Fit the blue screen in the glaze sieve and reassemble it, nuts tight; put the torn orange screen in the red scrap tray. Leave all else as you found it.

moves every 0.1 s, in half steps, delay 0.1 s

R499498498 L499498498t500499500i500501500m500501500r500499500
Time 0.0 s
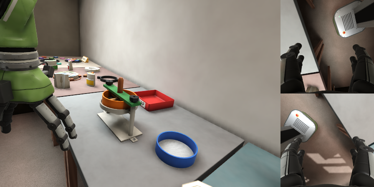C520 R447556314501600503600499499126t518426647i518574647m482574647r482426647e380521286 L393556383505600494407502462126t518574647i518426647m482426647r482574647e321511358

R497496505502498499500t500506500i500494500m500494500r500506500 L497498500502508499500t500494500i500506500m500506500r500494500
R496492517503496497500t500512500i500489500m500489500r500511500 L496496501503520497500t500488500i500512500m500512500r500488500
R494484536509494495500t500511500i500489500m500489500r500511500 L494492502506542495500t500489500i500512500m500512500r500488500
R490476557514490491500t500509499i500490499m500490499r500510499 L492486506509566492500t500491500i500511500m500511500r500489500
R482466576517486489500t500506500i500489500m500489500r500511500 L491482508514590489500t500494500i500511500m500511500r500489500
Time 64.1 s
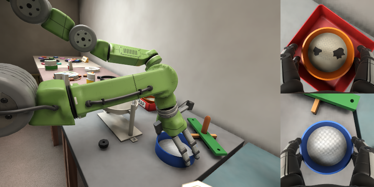C520 R538581351539590521547500412126t519427646i518569647m482569647r482427645e445529302 L526580451517590540592500460126t518583641i518418642m482418642r482582642e443507401

R497486500 L496484498
R498468504500498500500 L492472496499498498500
R498452510498496501500 L485460494498492494500t500496502i500503502m500504502r500496502
R494430521498490501500 L468452493495480488500t500491505i500509505m500509505r500491505
R493410532498484501500 L446452485490468482500t500488505i500512505m500513505r500488505
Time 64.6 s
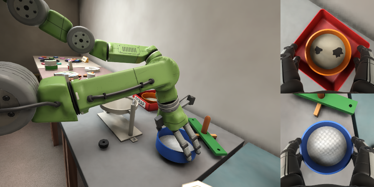C520 R538576352538590521549500413126t519427646i518569647m482569647r482427645e446528302 L525574451518590540593498462126t518582642i518418642m482418642r482582642e440509400

R490394544498480501500 L424456477484452471500t500490503i500512503m500512503r500488503
R486390553497476503500 L409462471482442466500t500493501i500510501m500511501r500490501
R479402563500474503500 L401472467478436464500i500512500m500512500r500488500
R469422572500472503500 L398480467477434462500t500498500i500512500m500511500r500489500
R455450584498472501500i500473504m500471504r500536505 L397490466475432463500t500495500i500512500m500511500r500489500
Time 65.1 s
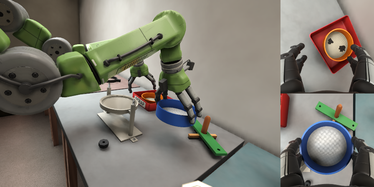C520 R535551364532591526564499423126t519427646i518569647m482569647r482427645e454521308 L506564445525590536596471506117t518568647i518435647m482436647r482564647e419522394

R442472594498474501500 L397498466474434465500t500490500i500512500m500511500r500489500
R435488597501474502500 L395504467472434466500t500490500i500512500m500511500r500489500
R427498594503472500500 L395510467471434467500t500490500i500512500m500511500r500489500
R418504570503472500500 L397518466468434467500t500491500i500505500m500509500r500490500
R408508542503474500500 L400526466468436467500t500491500i500505500m500505500r500495500
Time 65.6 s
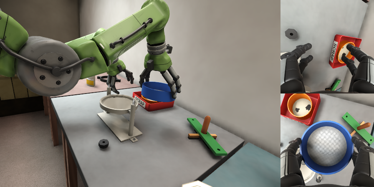C520 R518544390523592533582499443126t519427646i518569647m482569647r482427645e455517317 L477563436535588531556454569083t518555647i518455647m482455647r482546647e386532382

R396512505503474500500 L407528468470442470500t500491500i500504500m500503500r500496500
R390514476504474499500 L420526472474450475500t500490500m500502500
R396514461504476499500 L444520479480464482500t500499499i500507499m500508499r500492499
R408514464503478500500 L466512487488476489500t500502500i500501500m500501500r500499500
R436512475501484502500 L485506494t500498500
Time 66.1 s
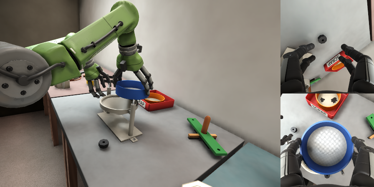C520 R491547389516590540593499463126t519427646i518569647m482569647r482427645e442521304 L457569429542587528510465593066t518544647i518462646m482462646r482538646e368532370

R462508485501490502500
R484504493 L501502502498500501500
R495502497 Li500499500
R499500498t500515504i500474504m500471504r500537505
hold
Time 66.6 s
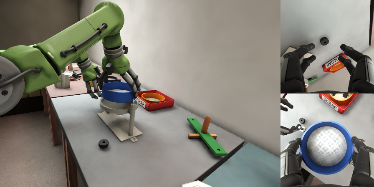C520 R484549387513590541595500469126t519427646i518569647m482569647r482427645e439522300 L456570429542587527507467594065t518541647i518460647m482460647r482540647e367532370

L497498497
R499504498
R500512497
R500522497
R500528497
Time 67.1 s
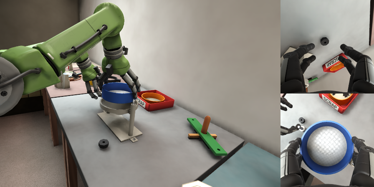C520 R484550387513590541595500469126t519427646i518570647m482570647r482427645e439522300 L456570429541587527507467594065t518541647i518460647m482460647r482540647e367532370

R500528500
R499524498
R499516498
R499508498t499512503i500480504m500479504r500528505
Rt500504501i500493502m500493502r500509503
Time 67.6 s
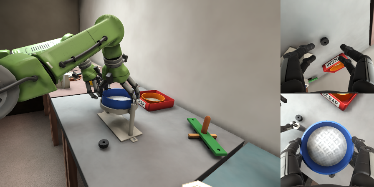C520 R484556387513590541595500469126t519427646i518570647m482570647r482427645e438524298 L456570429541587527507467594065t518541647i518460647m482460647r482540647e367532370

R499500498t500499500i500501500m500501500r500499500
Rt500498500r500498500
Rt500498500i500501500m500501500r500498500
Rt500498500i500501501m500502501r500498501
Rt500495497i500506498m500506498r500495498
Rt500492495i500510495m500510495r500491495
Rt499494496r500493495
Rr500496498
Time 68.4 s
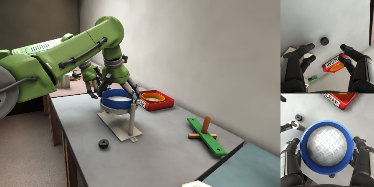C520 R484557386513590541595500469126t519419642i518579644m482579643r482418642e438524298 L456570429541587527507467594065t518541647i518460647m482460647r482540647e367532370

hold
hold
R499494498r500501500
R499486498r500501500
R502474499500502500500
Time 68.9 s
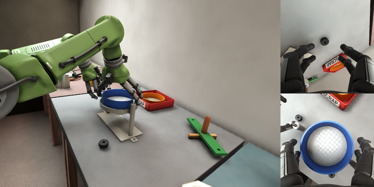C520 R484556386513590541595500469126t518417641i518583641m482583641r482417641e438524298 L456570429541587527507467594065t518541647i518460647m482460647r482540647e367532370

R507466496499504498500
R522460495499508498500
R538458492499512498500t500503502i500498502m500498502r500504502
R561460489500518497500t500509505i500492505m500492505r500509505
R577466486502524496500t500512505i500488505m500488505r500512505
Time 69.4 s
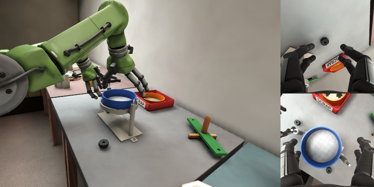C520 R490547385517590540593499463126t518418642i518582642m482582642r482418642e440522301 L456570429542587527507467594065t518541647i518460647m482460647r482540647e367532370

R587472483501528494500t500510504i500486504m500487504r500511504
R590476483501530494500t500507501i500488501m500489501r500510501
R591484482502530493500i500489500m500489500r500512500
R593490484504530492500t500503500i500488500m500488500r500512500
R594496482504530492500t500505500i500488500m500487500r500512500
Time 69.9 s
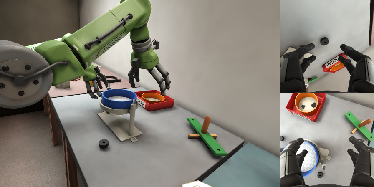C520 R514541381530589535580496440115t518432647i518563647m482563646r482437647e447520308 L456570429541587527507467594065t518541647i518460647m482460647r482540647e367532370

R594498482505528491500t500510500i500488500m500487500r500512500
R591504482506528492500t500510500i500488500m500487500r500512500
R590512483508528491500t500510500i500488500m500487500r500512500
R587524483508528491500t500509500i500488500m500487500r500512500
R583534484510528490500t500509500i500489500m500490500r500512500
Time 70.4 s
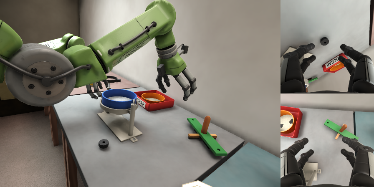C520 R539542376544584530562495422083t518445647i518545647m482544646r482455647e456520313 L456570429541587527507467594065t518541647i518460647m482460647r482540647e367532370

R578546485510528490500t500509500i500495500m500495500r500505500
R574552486510528490500t500510500i500496500m500497500r500504500
R567550487511524491500t500510500r500502500
R555544488511520491500t500501500
R538532492506514492500t500503499i500491499m500491499r500509499
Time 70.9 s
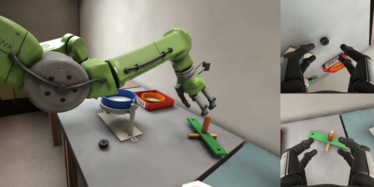C520 R561555372558578524540499408060t518460647i518536647m482536646r482464647e463524315 L456570429541587527507467594065t518541647i518460647m482460647r482540647e367531370

R520520496503508495500t500502500i500499500m500499500r500501500
R507506499t500505500i500501500
R499502498t500504500
R497498500502500499500
hold
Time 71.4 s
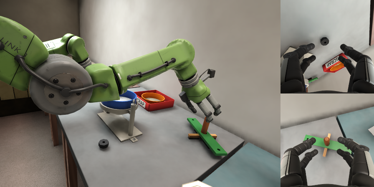C520 R564558371560576523537499407055t518464647i518535646m482535646r482465647e463524315 L456570429541587527507467594065t518541647i518460647m482460647r482540647e367531370

R499500498
Rt500503500i500497500m500497500r500503500
R503506500t500505500i500495500m500495500r500505500
R507514502t500505500
R512530505t500505500i500495500m500495500r500505500
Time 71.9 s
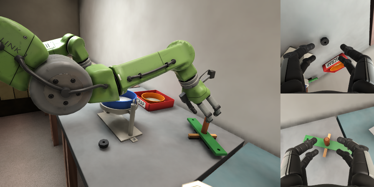C520 R565559371560576524537500407048t518468647i518532646m482532646r482468647e463525315 L456570429541587527507467594065t518541647i518460647m482460647r482540647e367531370

R514540507t500502500i500499500m500499500r500501500
R511544504t500507499i500489498m500489498r500511498
R507540502t500502500i500498500m500498500r500502500
R500528500t500507499i500491498m500491498r500510498
R497514500t500514496i500482494m500482494r500519494
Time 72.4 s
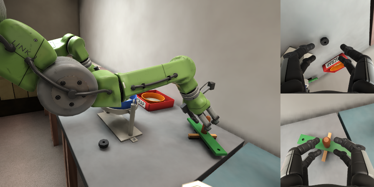C520 R568569373560576523537500407035t518474646i518525646m482525646r482475646e465525316 L456570429541587527507467594065t518541647i518460647m482460647r482540647e367531370

Rt500503501i500497501m500497501r500503501
R499500498t500504501i500497502m500497502r500503502
Rt500495502i500507503
Rm500498501r500503501
Rm500496500r500504500
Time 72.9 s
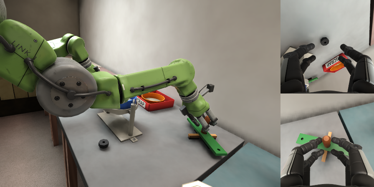C520 R568570373560576524537500407025t518479647i518520646m482517646r482484646e465526316 L456570429541587527507467594065t518541647i518460647m482460647r482540647e367531370

Rt500506498i500492498m500494498r500507498
Rt500518494i500475491m500480491r500520490
Rt500504500i500496500m500499500r500500501
Ri500499500m500502501r500499501
Rt500511496i500485494m500489496r500511495
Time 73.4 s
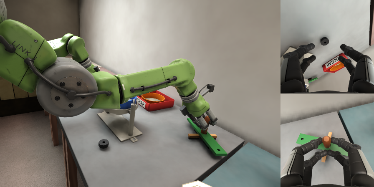C520 R568570373560576524537500407018t518482646i518516646m482508644r482493644e465526316 L456570429541587527507467594065t518541647i518460647m482460647r482540647e367531370

Rt500522489i500470484m500474485r500527483
Rt500525486i500465479m500470480r500530479
Rt500524487i500466480m500472481r500528481
Rt500525487i500465480m500471481r500529481
Rm500471482
R499492498
R497484500
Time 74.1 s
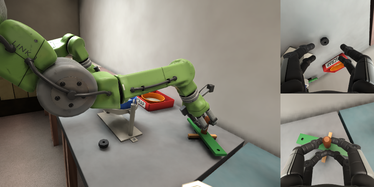C520 R568571373560576524537500407014t518484645i518515645m482506643r482496642e465526316 L456570429541587527507467594065t518541647i518460647m482460647r482540647e367531370

R493468501500498500500
R486454501
R470432501498494501500
R456414503498488501500
R441398504500484503500
